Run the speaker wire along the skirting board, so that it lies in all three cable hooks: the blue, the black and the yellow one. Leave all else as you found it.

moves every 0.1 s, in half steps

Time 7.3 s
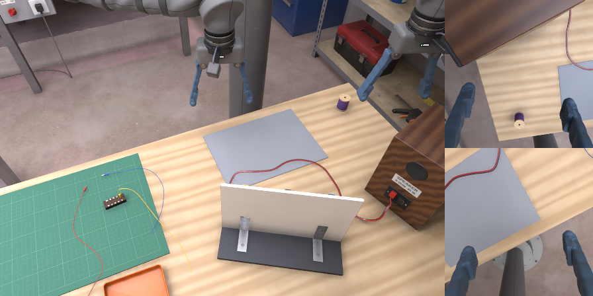C551 R499645409500600500400500497124e420580437 L596632396500600500400500497124e651583457

R500500500500500500496
R500502496500492500500
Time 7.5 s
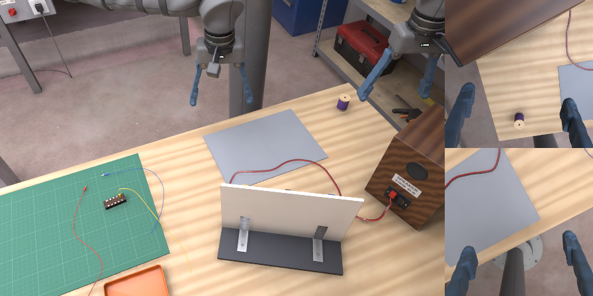C551 R499645409500600500400500497124e420580437 L596632396500600500400500497124e651583457

R501506489500482500490
R502510483500470500500
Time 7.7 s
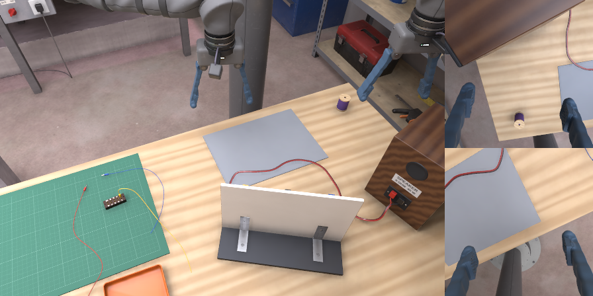C551 R499646408500600500400500491116e421580437 L596632396500600500400500497124e651583457

R503514477501460498486
R504516475501454498500
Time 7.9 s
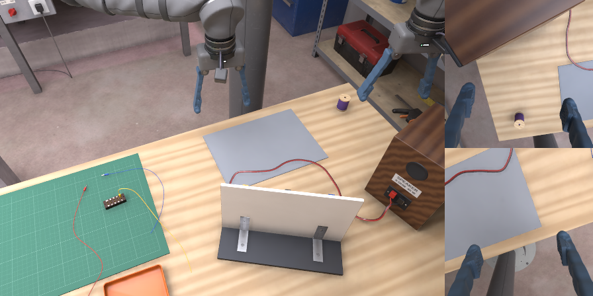C551 R500647406501600500402501479109e421582436 L596632396500600500400500497124e651583457

R504516472501450498495
R504516472500450500500
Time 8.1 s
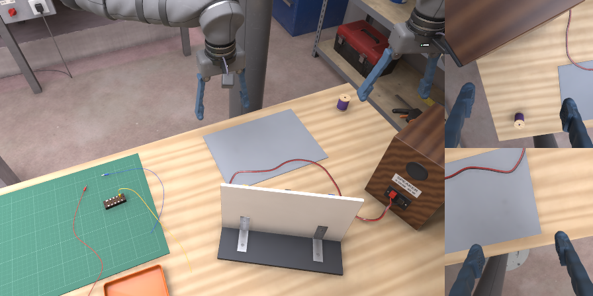C551 R500649404501600501406501465104e422584436 L596632396500600500400500497124e651583457

R505516471500450500494
R505518471500450500500
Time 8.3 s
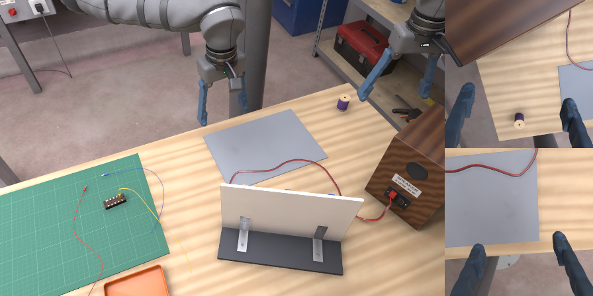C551 R500650401501600501412501452098e424586436 L596632396500600500400500497124e651583457

R505516471501450498494
R504516472501450498500e517534498
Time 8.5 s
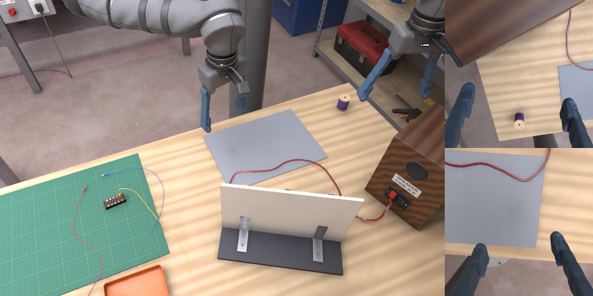C551 R501651399501600502420502440092e425588435 L596632396500600500400500497124e651583457

R504516472501450498495
R504518472500450500500
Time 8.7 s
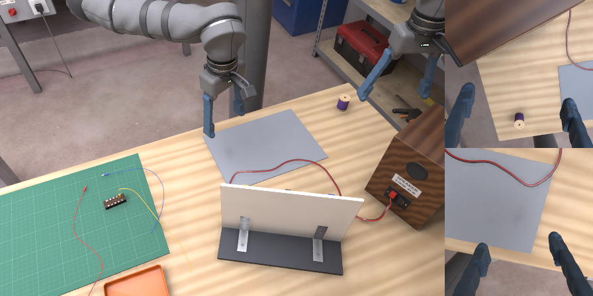C551 R501653397501600503430503429087e427591435 L596632396500600500400500497124e651583457

R504518472500450500494
R505518473500450500500
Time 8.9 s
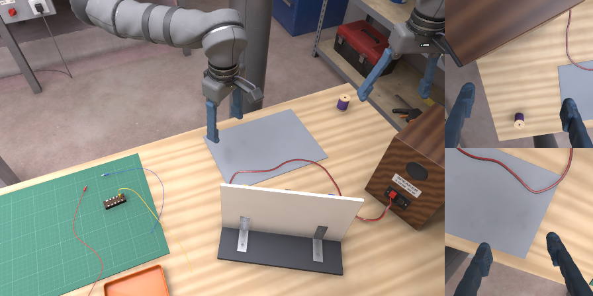C551 R501654394501600503441503419081e429593435 L596632396500600500400500497124e651583457

R505516471499450497495
R505516471499450497500
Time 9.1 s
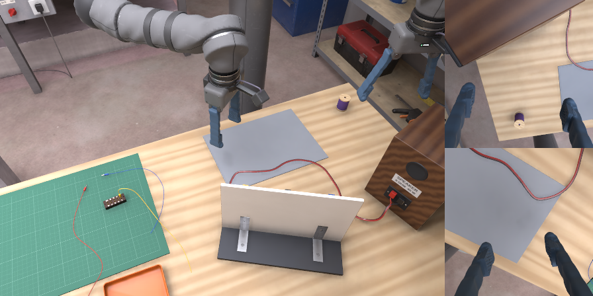C551 R502655392501600503454503411076e431595435 L596632396500600500400500497124e651583457

R504516472501450498494
R504516472500450500500
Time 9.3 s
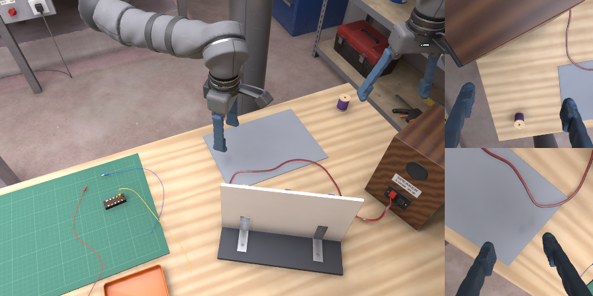C551 R502657389501600504467504406070e432597434 L596632396500600500400500497124e651583457

R504516472500450500495
R504518472500450500500
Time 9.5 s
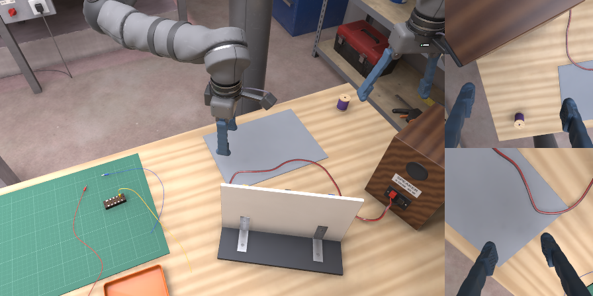C551 R502658387500600504481504402065e435598434 L596632396500600500400500497124e651583457

R505516471499450497494
R505516471499450497500
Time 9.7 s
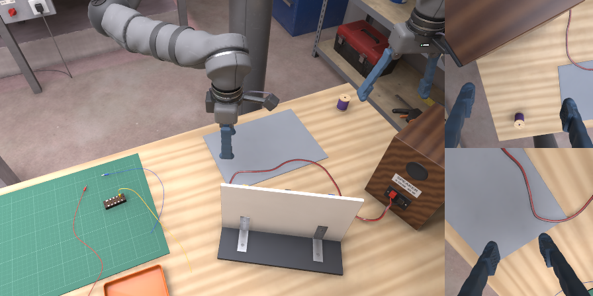C551 R503660385500600504496505400059e437600434 L596632396500600500400500497124e651583457

R504516472498450499494
R504516472500450500500
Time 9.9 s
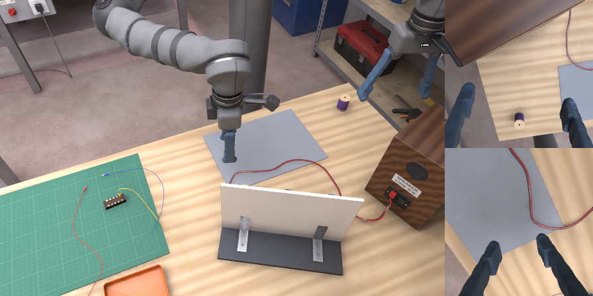C551 R503661382500600505510505401053e439602434 L596632396500600500400500497124e651583457

R504516472500450500495e532522499
R505516471501450498500
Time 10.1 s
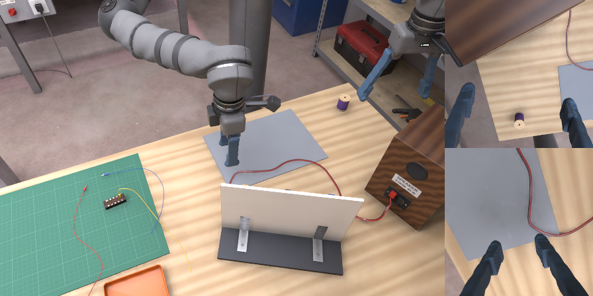C551 R504662380500600505525505403048e442603433 L596632396500600500400500497124e651583457

R504518472501450498494
R505518471500450500500
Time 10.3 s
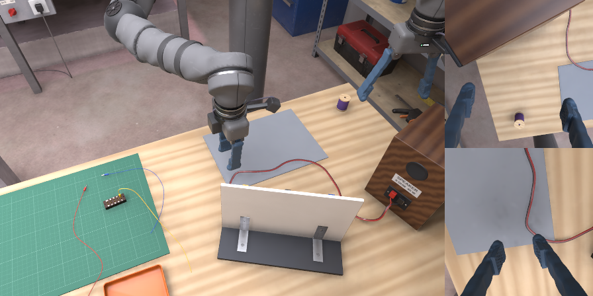C551 R504664378499600506538505408042e445605433 L596632396500600500400500497124e651583457

R504516472498450499495
R504518472498450499500
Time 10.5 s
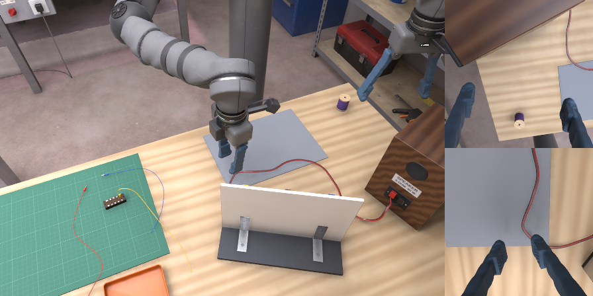C551 R504665375499600505551505414037e448606433 L596632396500600500400500497124e651583457

R504518472498452499500
R504524475500458500500
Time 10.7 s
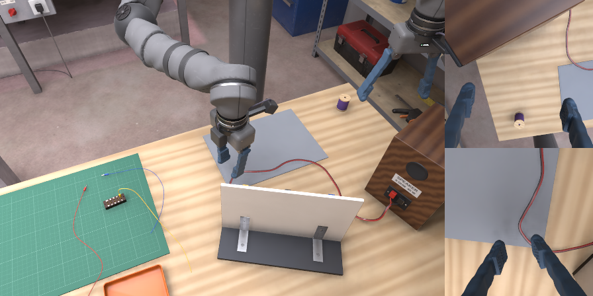C551 R505667373499600505563505422037e450606433 L596632396500600500400500497124e651583457

R504534480500464500500
R501542485500476500500
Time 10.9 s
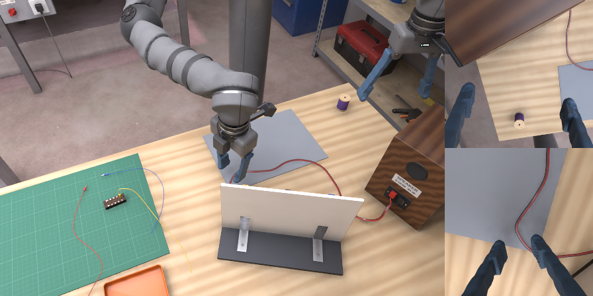C551 R505670371498600506570505429037e453607433 L596632396500600500400500497124e651583457

R499548488498486499497
R501540494
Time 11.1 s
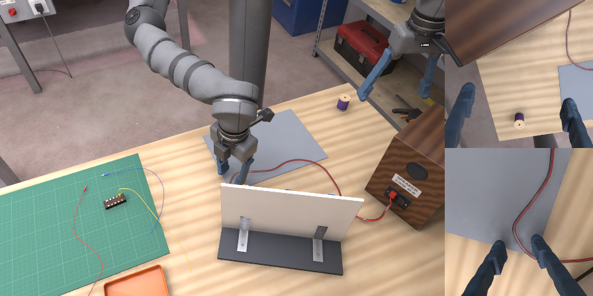C551 R505673370498600505573505432037e455609433 L596632396500600500400500497124e651583457

R501526498
hold
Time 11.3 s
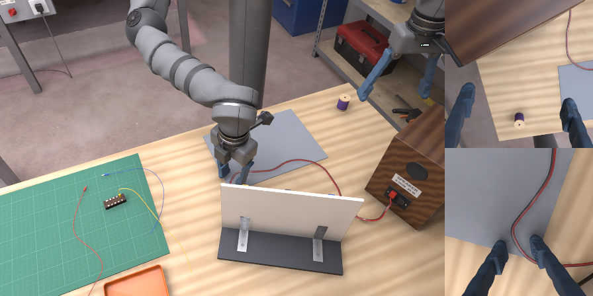C551 R505675370498600505573504432033e455610433 L596632396500600500400500497124e651583457

hold
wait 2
R485504508
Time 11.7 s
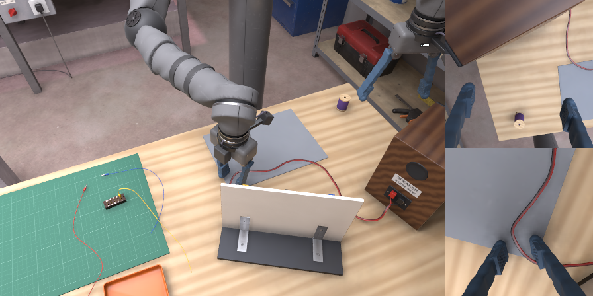C551 R505675370498600504573504432033e455610434 L596632396500600500400500497124e651583457

R468502517502502501500
R460502533502512501500
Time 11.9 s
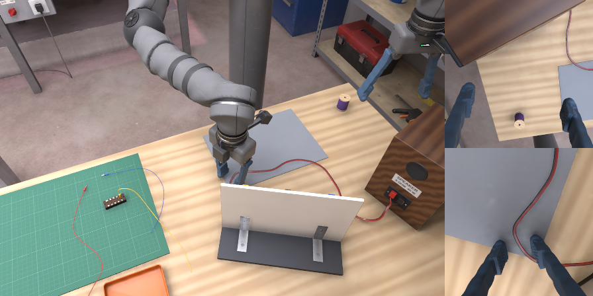C551 R504675371499600504573504432034e453611434 L596632396500600500400500497124e651583457

R462502545501524503496
R475504559501532503500
